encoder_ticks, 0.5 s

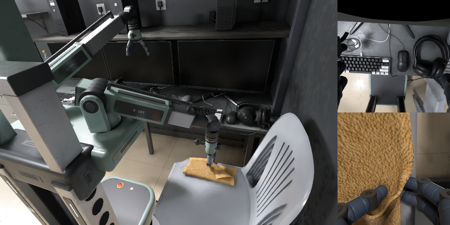R joints 67 67 86 -3 -69 -66, 220 -600 674, -6 0 -100, 100 0 -6, 18, tips 0 -17 142, 12 19 144, -12 19 144. L joints -20 111 248 0 -111 110, 634 -44 1112, 0 0 -100, 0 -100 0, 126, tips 0 75 145, 12 -74 147, -12 -74 147. Torso joints 603. Camera -469 -697 1433, 77 34 -54, 34 -93 -9
2808,2815,86,2010,1267,1301,18,0,-17,142,12,19,144,-12,19,144,1820,3315,248,2048,781,3300,126,0,75,145,12,-74,147,-12,-74,147,603

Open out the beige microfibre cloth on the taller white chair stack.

2811,2815,86,2008,1266,1299,14,0,-14,143,12,14,145,-12,15,145,1820,3315,248,2048,781,3300,126,0,75,145,12,-74,147,-12,-74,147,603
